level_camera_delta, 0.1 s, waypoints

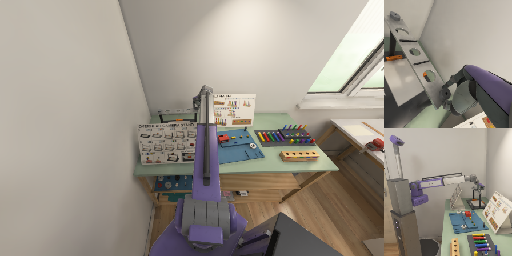R 34 621 897, 0 100 0, -48 0 88, 4, tips 6 30 122, 24 63 123, 7 34 81, -8 30 75, -17 32 65. Base. Head -49 44. Camera 1668, 0 69 72, 100 0 0

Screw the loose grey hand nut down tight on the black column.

R500499499500501500496t512514495i494486496m500500500r500500500l500500500 B500500500
